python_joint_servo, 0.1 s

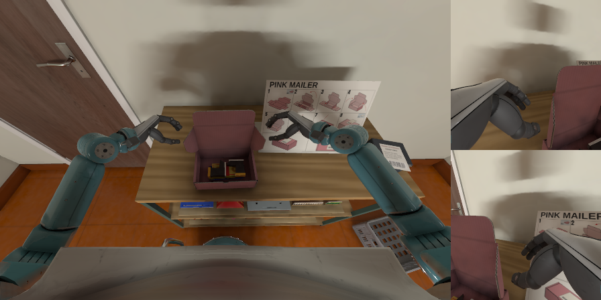R joints 18 41 -18 112 62 -44 32, 504 -163 935, 9 72 -68, 98 4 17, 40, tips 15 19 125, 21 74 125, 4 74 125. L joints 9 31 -7 118 53 -51 33, 488 171 936, 16 -71 -69, -98 -5 -17, 40, tips 15 -19 125, 21 -74 125, 4 -74 125. Torso joints 314. Base. Head 0 56. Camera 137 0 1357, 56 0 -83, 0 -100 0
right.servo_j([0.309, 0.707, -0.306, 1.948, 1.085, -0.762, 0.560])
right.gripper.move(0.040)
right.move_thumb(0.015, 0.019, 0.125)
right.move_index(0.021, 0.074, 0.125)
right.move_middle(0.004, 0.074, 0.125)
left.servo_j([0.163, 0.549, -0.115, 2.062, 0.920, -0.897, 0.582])
left.gripper.move(0.040)
left.move_thumb(0.015, -0.019, 0.125)
left.move_index(0.021, -0.074, 0.125)
left.move_middle(0.004, -0.074, 0.125)
torso.move(0.314)
base.move(0.000, 0.000, 0.000)
head.move(0.001, 0.979)

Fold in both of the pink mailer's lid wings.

right.servo_j([0.322, 0.654, -0.341, 1.897, 1.133, -0.762, 0.568])
right.move_middle(0.004, 0.075, 0.125)
left.servo_j([0.176, 0.499, -0.152, 2.007, 0.962, -0.886, 0.595])
left.move_thumb(0.015, -0.019, 0.124)
left.move_index(0.021, -0.075, 0.125)
head.move(0.002, 0.977)
